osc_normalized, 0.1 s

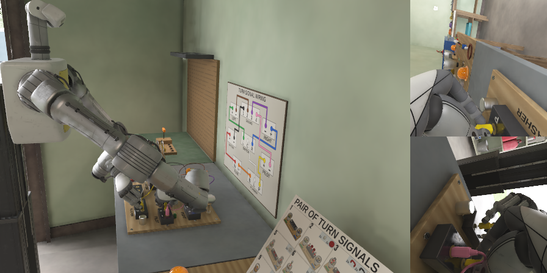R 474 -150 63, 10 66 -74, -98 20 6, 0, tips 17 40 134, 17 61 135, 7 49 68, -11 46 60. L 376 -122 63, 66 -17 -74, 18 98 -6, 0, tips 17 -38 134, 17 -60 135, 7 -49 68, -11 -46 61. Base. Camera 280 -1316 680, 28 92 -27, 96 -28 3

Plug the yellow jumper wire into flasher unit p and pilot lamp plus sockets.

[0.005, 0.004, -0.015, 0.000, 0.000, 0.000, 0.99, 0.000, 0.000, 0.000, 0.000, 0.000, 0.000, 0.000, 0.000, 0.000, 0.000, 0.000, 0.000, 0.003, 0.000, -0.014, 0.000, 0.000, 0.000, 1.00, 0.006, -0.017, -0.012, 0.003, 0.014, -0.015, 0.000, 0.000, 0.000, 0.000, 0.000, 0.000, 0.000, 0.000, 0.000]
